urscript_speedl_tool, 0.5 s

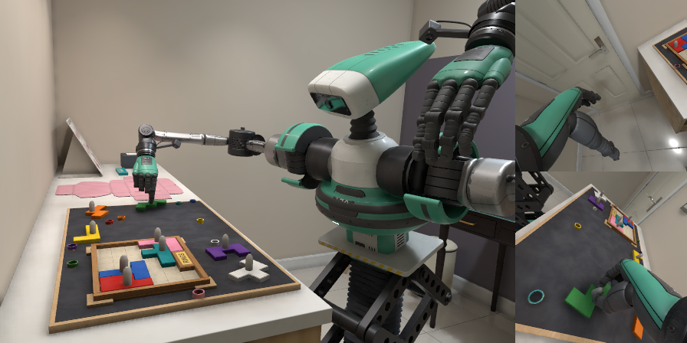R -334 295 1213, 0 100 0, 28 0 -96, 4, tips 15 33 125, 17 58 126, 6 45 62, -10 43 56, -22 42 51. L 245 40 491, 0 100 0, 77 0 63, 96, tips 15 12 123, 21 -106 124, 4 -106 125, -13 -107 122, -28 -104 102. Base. Camera 348, 1 16 99, 100 -4 0

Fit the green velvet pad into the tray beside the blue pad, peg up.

speedl(in_tool([-0.014, 0.187, -0.095, 0.01, 0.00, 1.22]), a=5) # right
rq_move(255) # right
set_thumb([0.000, 0.000, 0.000]) # right
set_index([0.000, 0.000, 0.000]) # right
set_middle([0.000, 0.000, 0.000]) # right
set_ring([0.000, 0.000, 0.000]) # right
set_little([0.000, 0.000, 0.000]) # right
speedl(in_tool([0.000, 0.000, 0.000, 0.00, 0.00, 0.00]), a=5) # left
rq_move(0) # left
set_thumb([0.000, 0.000, 0.000]) # left
set_index([0.000, 0.000, 0.000]) # left
set_middle([0.000, 0.000, 0.000]) # left
set_ring([0.000, 0.000, 0.000]) # left
set_little([0.000, 0.000, 0.000]) # left
set_base([0.000, 0.000, 0.000])
